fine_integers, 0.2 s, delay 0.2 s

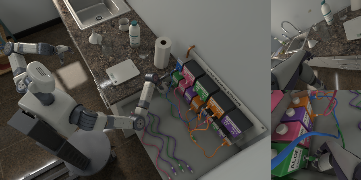R 644 -504 48, 75 -16 -64, -55 -68 -48, 3, tips 13 32 125, 16 57 126, 7 45 63, -10 43 56, -22 42 51. L 402 198 272, 0 0 -100, -100 0 0, 96, tips 15 12 123, 21 -106 124, 4 -106 125, -13 -107 122, -28 -104 102. Base. Camera -152 -688 1375, 42 26 -87, 47 -88 -4
64398,-50387,4824,-24302,11404,-12137,349,1323,3249,12470,1579,5699,12617,667,4498,6293,-1006,4329,5579,-2156,4150,5122,40206,19827,27152,22221,-22195,-10,9600,1510,1200,12309,2107,-10567,12423,400,-10621,12530,-1252,-10689,12155,-2813,-10439,10221,0,0,0

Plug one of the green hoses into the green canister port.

64597,-50468,5074,-24178,11455,-12393,0,1704,5610,11652,2046,3319,11578,663,4507,6295,-1028,4321,5575,-2111,4148,5131,40184,19849,27159,22221,-22197,-6,9600,1510,1197,12309,2107,-10566,12423,400,-10620,12530,-1252,-10689,12155,-2813,-10439,10221,0,0,2
